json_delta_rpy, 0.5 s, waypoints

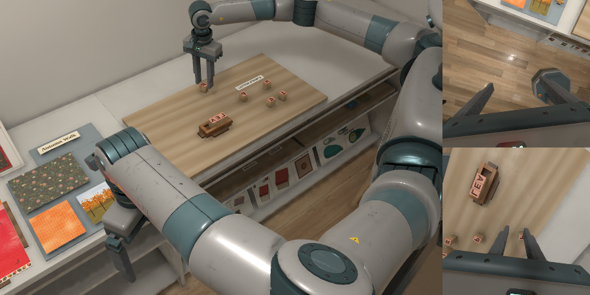R 749 -239 95, -1 1 -100, 99 -11 -1, 40. L 491 485 288, 0 0 -100, 0 -100 0, 128. Camera 182 791 996, 30 -62 -73, -90 -43 -1

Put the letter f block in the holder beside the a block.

{"right": {"position": {"x": 21.9, "y": -31.8, "z": -22.4}, "rotation": {"roll": -0.3, "pitch": -0.2, "yaw": 4.7}}, "left": {"position": {"x": 0.0, "y": -0.3, "z": 0.1}, "rotation": {"roll": 0.0, "pitch": 0.0, "yaw": 0.3}}}
